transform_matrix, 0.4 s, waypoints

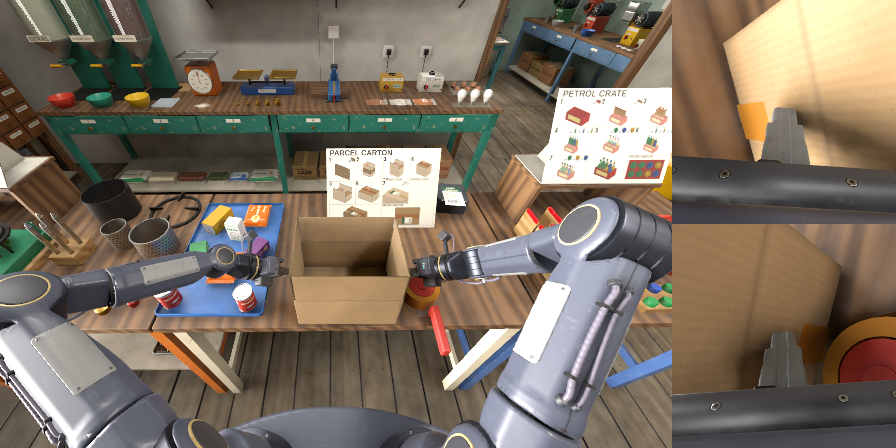R 515 -189 921, 29 70 -65, 29 -72 -64, 0. L 518 126 921, 28 -71 -65, -28 -71 65, 0. Base. Head 0 45. Camera 55 0 1593, 71 0 -71, 0 -100 0
right matrix: 0.913 0.289 0.288 0.515 0.006 -0.715 0.699 -0.189 0.408 -0.636 -0.655 0.921; gripper: 0.000
left matrix: 0.916 -0.281 0.284 0.518 0.003 -0.707 -0.708 0.126 0.400 0.649 -0.647 0.921; gripper: 0.000
base: 0.000 0.000 0.000
head: 0.000 0.785

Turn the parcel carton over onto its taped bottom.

right matrix: 0.914 0.293 0.281 0.515 0.008 -0.706 0.708 -0.194 0.406 -0.645 -0.648 0.917
left matrix: 0.918 -0.284 0.277 0.517 -0.001 -0.701 -0.713 0.131 0.397 0.654 -0.644 0.916
